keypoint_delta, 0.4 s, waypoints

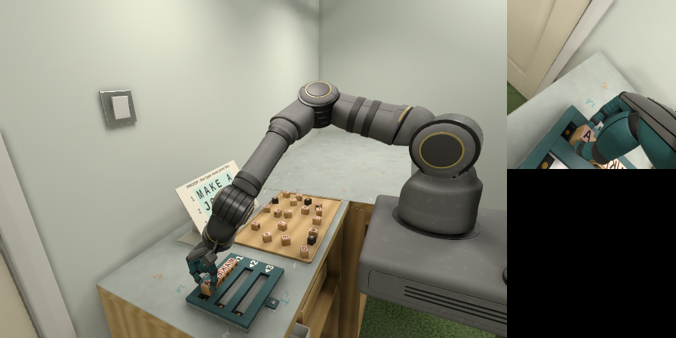R -133 412 469, 9 99 -7, -85 11 51, 11, tips 13 22 104, 13 54 105, 5 38 53. Base. Camera 452, -2 31 95, 100 7 0

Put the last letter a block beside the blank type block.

R513503497473505515491499505t500506498i501495499m500500501 B500500500
